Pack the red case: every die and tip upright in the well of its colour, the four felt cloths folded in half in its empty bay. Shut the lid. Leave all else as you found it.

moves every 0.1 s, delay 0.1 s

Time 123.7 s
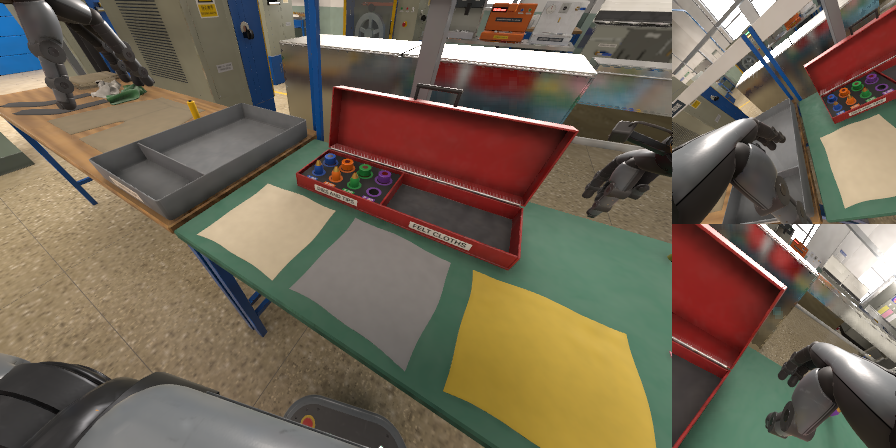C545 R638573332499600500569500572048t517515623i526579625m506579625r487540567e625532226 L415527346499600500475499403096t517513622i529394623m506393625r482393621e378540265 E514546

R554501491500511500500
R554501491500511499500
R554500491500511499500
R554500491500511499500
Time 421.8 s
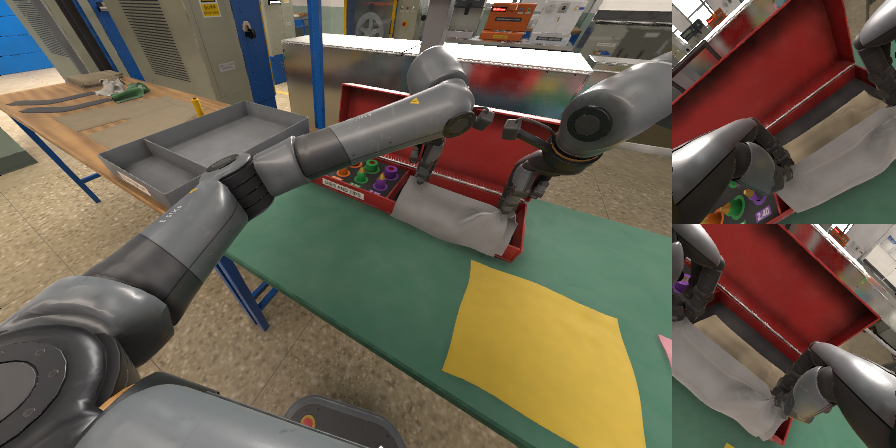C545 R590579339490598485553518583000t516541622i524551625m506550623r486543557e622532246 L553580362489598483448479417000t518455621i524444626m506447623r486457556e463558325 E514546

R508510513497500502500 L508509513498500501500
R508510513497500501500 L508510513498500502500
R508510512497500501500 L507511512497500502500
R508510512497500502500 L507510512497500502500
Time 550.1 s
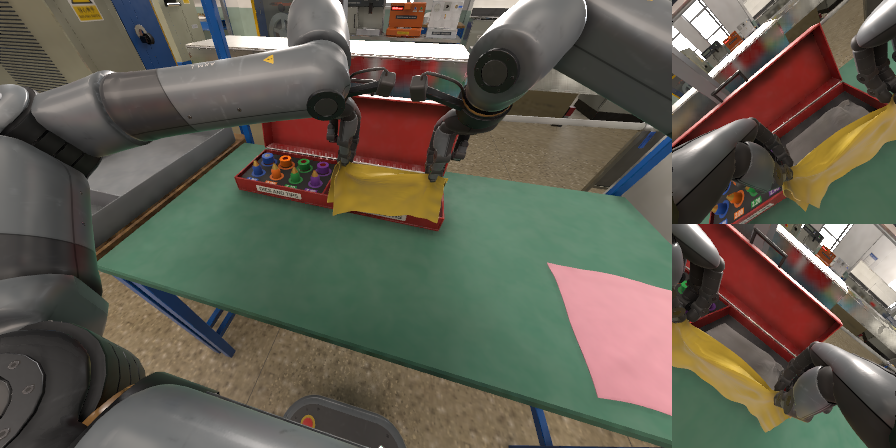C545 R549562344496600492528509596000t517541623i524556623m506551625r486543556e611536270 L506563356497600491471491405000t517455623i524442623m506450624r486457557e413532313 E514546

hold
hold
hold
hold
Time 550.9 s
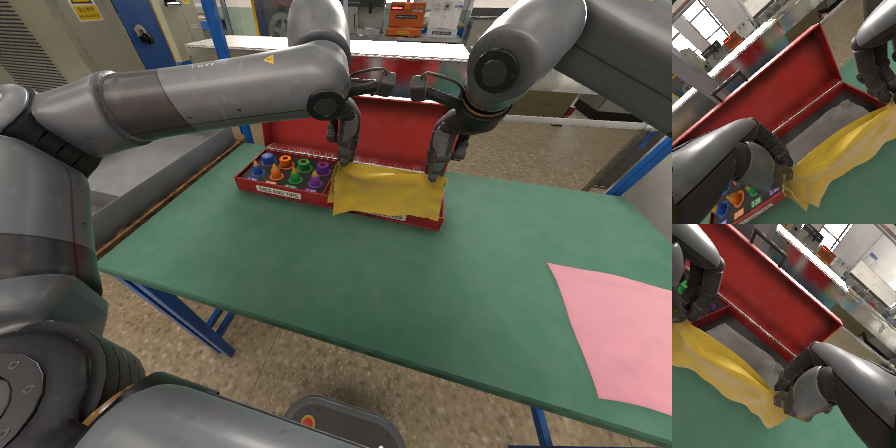C545 R549562344496600492528509596000t517541623i524556623m506551625r486543556e611536270 L506563356497600491471491405000t517455623i524442623m506450624r486457557e413532313 E514546

hold
hold
hold
hold
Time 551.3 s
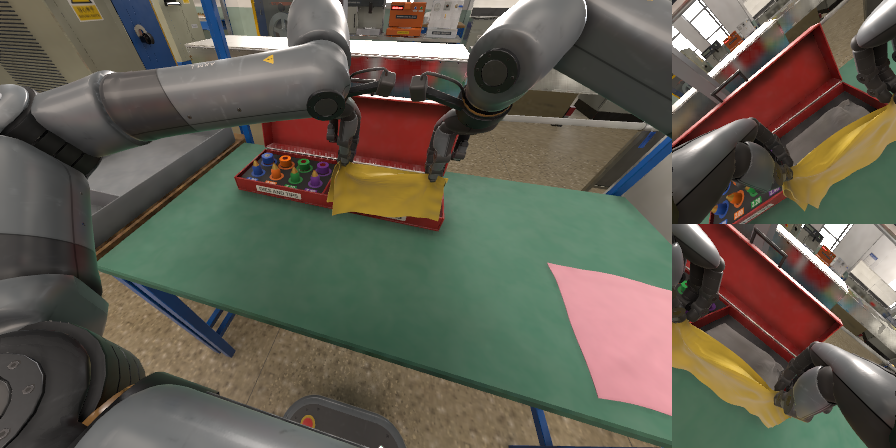C545 R549562344496600492528509596000t517541623i524556623m506551625r486543556e611536270 L506563356497600491471491405000t517455623i524442623m506450624r486457557e413532313 E514546

hold
hold
hold
hold
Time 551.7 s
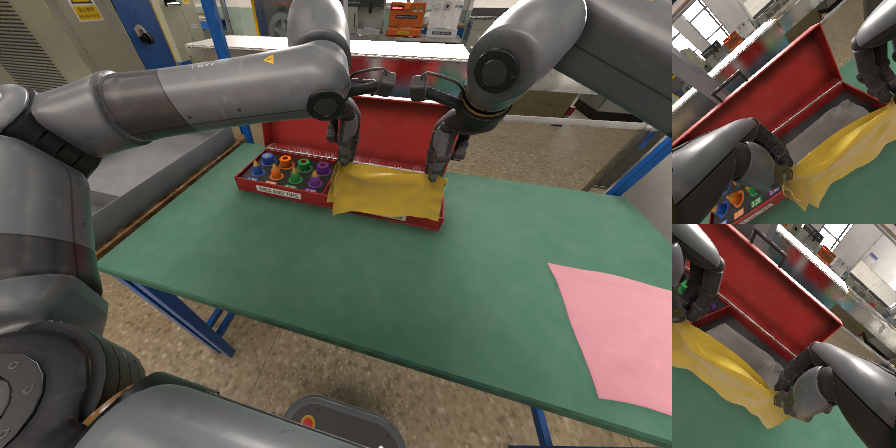C545 R549562344496600492528509596000t517541623i524556623m506551625r486543556e611536270 L506563356497600491471491405000t517455623i524442623m506450624r486457557e413532313 E514546

hold
hold
hold
hold
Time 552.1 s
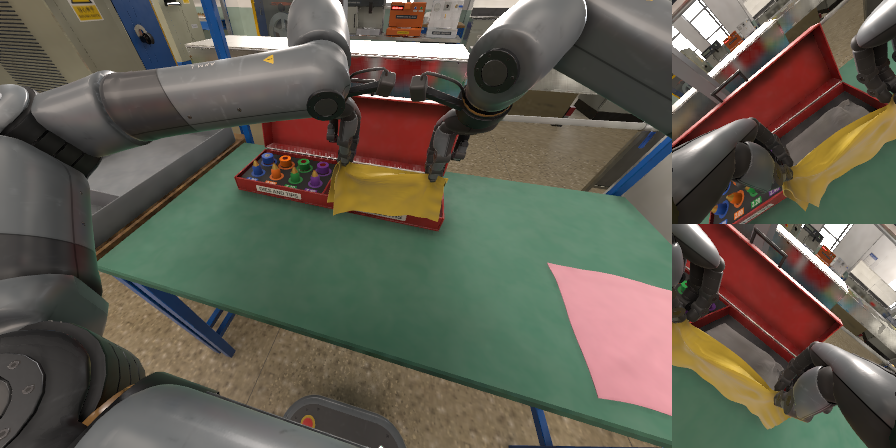C545 R549562344496600492528509596000t517541623i524556623m506551625r486543556e611536270 L506563356497600491471491405000t517455623i524442623m506450624r486457557e413532313 E514546

hold
hold
R500499501 L500499501
R500498503501500500500 L500498503501500500500
R500497505503501499500 L501496506503501499500
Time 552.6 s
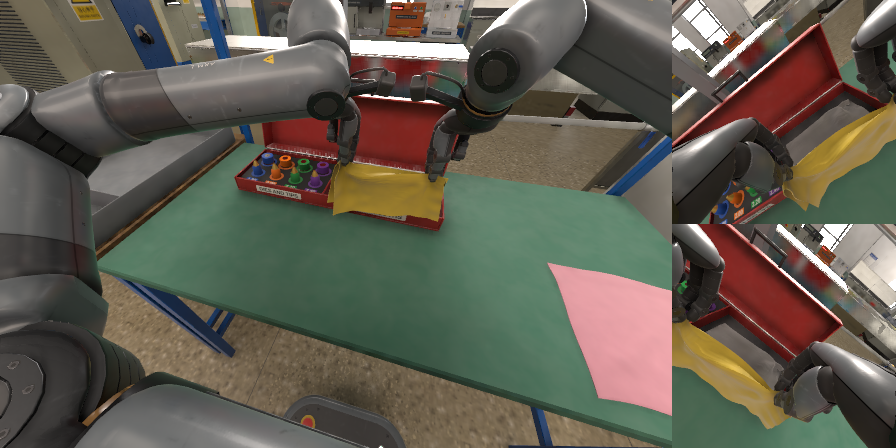C545 R549562344496600492528509596000t517541623i524556623m506551625r486543556e611536270 L506563357497600491472491405000t517455623i524442623m506450624r486457557e413532313 E514546

R500495507504501499500 L501495508504501499500
R501494510504501499500 L501494511504501499500
R502494513505501498500 L502493514505501498500
R503494517506501498500 L503494517506501498500
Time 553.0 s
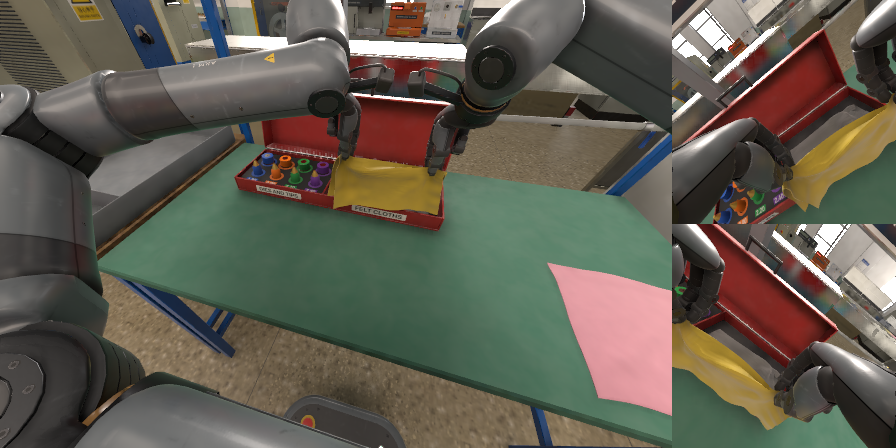C545 R549560349498600498529502596000t518541623i524556623m506551625r486543556e610535271 L507560362499600498470498405000t517455623i524442623m506450624r486457557e413532313 E514546

R503495519507501498500 L504495519507501498500
R504496521508500498500 L505496521507500498500
R506498522507500498500 L505498522507500498500
R506499522506500498500 L506499523507500498500
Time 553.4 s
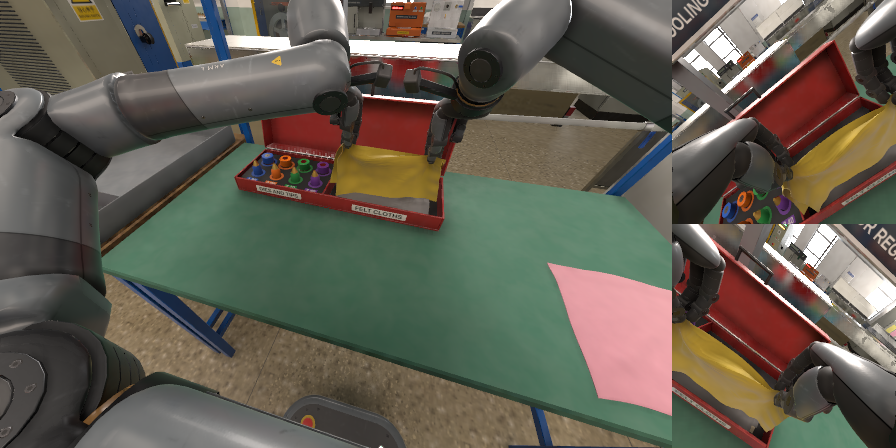C545 R551558357501600507530493595000t517541623i524556623m506551625r486543556e608534273 L509559370502600507470507405000t517455623i524442623m506450624r486457557e415534315 E514546

R506500522506500498500 L507500523506500498500
R506500522507500498500 L506500522506500498500
R506501522507500498500 L506501521507500498500e504503503
R506503521507500498500 L506502522507500498500e505502503
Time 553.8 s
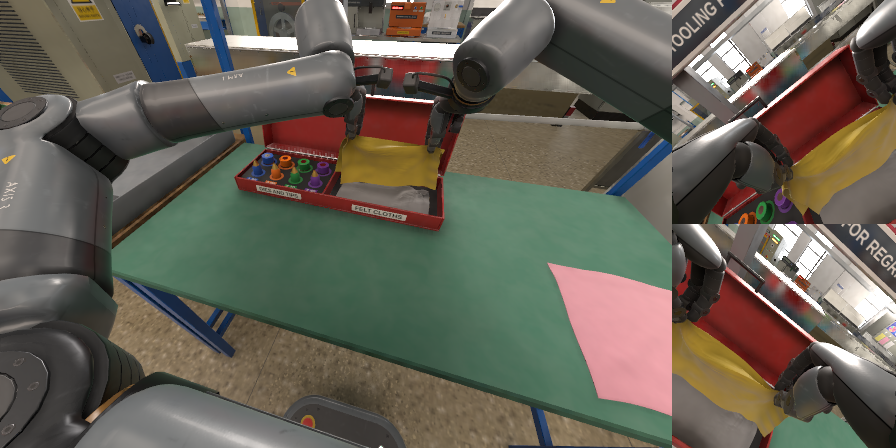C545 R554558367504599516529483594000t517541623i524556623m506551625r486543556e607535274 L512559380504599515470516406000t517455623i524442624m506450624r486457557e418536317 E514546

R506504521507500499500 L506503522507500498500
R506505521506500499500 L506505522507500498500
R506506521506500498500 L506507521507500498500
R506508521507500498500 L506509520506500498500
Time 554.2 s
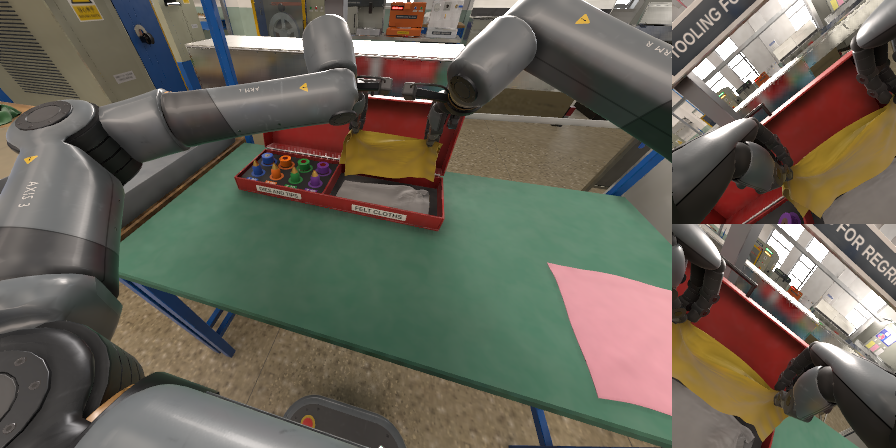C545 R557560376506597525529474592000t517541623i524556623m506551625r486543556e605537276 L515560390507597525470526408000t517455623i524442624m506450624r486457557e421538319 E514546

R506509520506501498500 L505510520506500498500
R505511517504500499500 L505510518505500498500
R504512514503500499500 L504511515503500499500
R503510511 L504511511502500499500
